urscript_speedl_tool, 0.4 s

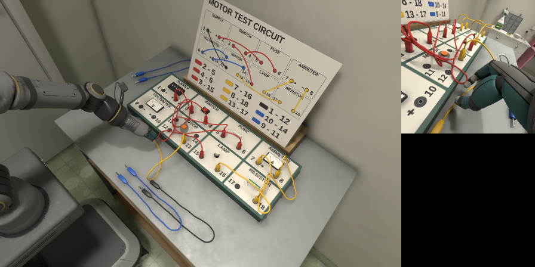R -125 702 446, 31 91 29, 75 -4 -66, 13, tips 13 21 104, 13 57 105, 5 36 62. Base. Camera 744, 4 84 54, 100 -4 0

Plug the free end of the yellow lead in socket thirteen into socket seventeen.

speedl(in_tool([0.003, -0.001, 0.039, 0.00, 0.00, 0.00]), a=5)
rq_move(215)
set_thumb([0.000, 0.000, 0.000])
set_index([0.000, 0.000, 0.000])
set_middle([0.000, 0.000, 0.000])
set_base([0.000, 0.000, 0.000])
